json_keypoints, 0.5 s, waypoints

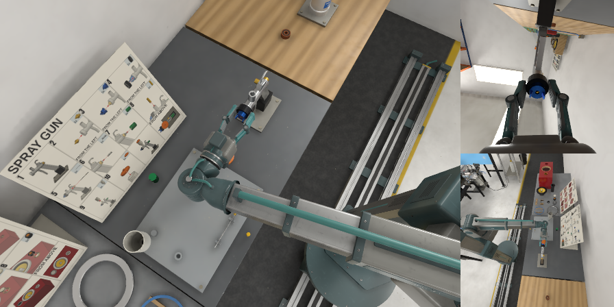R 100 -664 164, -98 -22 -1, 22 -96 -19, 41. Base. Camera 365 -447 856, -23 -22 -95, -70 71 0
{"arm": {"points": [217.2, -637.4, 164.7, 93.6, -634.9, 169.9, 106.8, -693.1, 158.2]}, "base": [0.0, 0.0, 0.000]}

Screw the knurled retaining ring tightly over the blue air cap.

{"arm": {"points": [217.6, -638.4, 163.9, 96.0, -644.0, 148.4, 104.7, -684.0, 179.6]}}
